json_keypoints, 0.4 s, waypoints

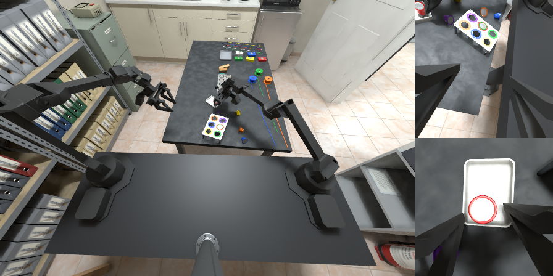R 573 -43 35, 19 35 -92, 89 -46 1, 55. L 350 189 207, -13 -65 -75, -98 0 18, 66. Camera -138 2 692, 54 2 -84, 3 -100 0
{"right": {"points": [550.1, -84.5, 145.7, 539.4, -25.6, 35.1, 605.8, -60.4, 35.6]}, "left": {"points": [366.4, 267.3, 296.9, 308.1, 189.2, 214.7, 392.8, 189.2, 199.6]}}

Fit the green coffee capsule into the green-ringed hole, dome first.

{"right": {"points": [544.6, -88.0, 173.9, 534.4, -30.9, 62.3, 600.9, -65.4, 63.8]}, "left": {"points": [366.5, 267.5, 296.7, 308.1, 189.2, 214.7, 392.7, 189.3, 199.5]}}
